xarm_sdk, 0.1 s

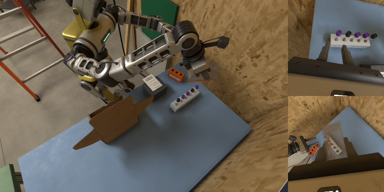R 647 -189 1233, 53 23 -82, 40 -92 0, 44. L 648 7 983, 51 -55 -67, -72 -69 1, 34. Base. Camera 533 -597 1656, -16 48 -86, 95 30 -1
right.set_servo_cartesian([647.1, -189.5, 1232.5, -179.8, -35.3, 23.2])
right.set_gripper_position(337)
left.set_servo_cartesian([647.8, 6.9, 982.8, 178.8, -48.1, -45.5])
left.set_gripper_position(262)
base.move(0.0, 0.0, 0.0)

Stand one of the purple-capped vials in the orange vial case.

right.set_servo_cartesian([647.0, -189.5, 1232.6, -179.7, -35.3, 23.2])
right.set_gripper_position(260)
left.set_servo_cartesian([658.6, -1.5, 982.1, 179.4, -47.5, -37.5])
left.set_gripper_position(227)
